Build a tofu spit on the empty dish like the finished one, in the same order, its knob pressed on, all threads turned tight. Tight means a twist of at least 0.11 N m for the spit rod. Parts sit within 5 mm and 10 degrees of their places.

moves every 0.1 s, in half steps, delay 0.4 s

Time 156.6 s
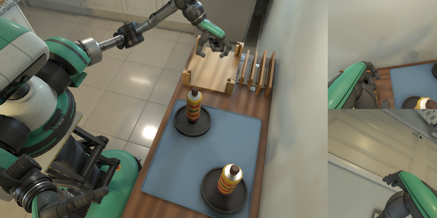C555 R468596262598482498500510401096t515488623i521606624m504606625r487607622l472604602e417687292 L537640407496591458400500509032t516486609i516421609m507456574r490460566l478461560e456651460

hold
hold
hold
hold
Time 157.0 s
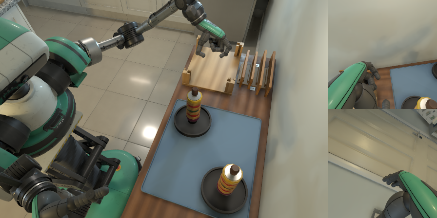C555 R468596262598482498500510401096t515488623i521606624m504606625r487607622l472604602e417687292 L537641407496591458400500509032t516486609i516421609m507456574r490460566l478461560e456651460

hold
hold
hold
hold
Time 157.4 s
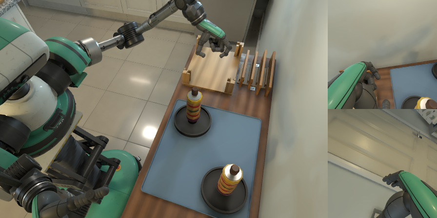C555 R468596262598482498500510401096t515488623i521606624m504606625r487607622l472604602e417687292 L537641407496591458400500509032t516486609i516421609m507456574r490460566l478461560e456651460

done
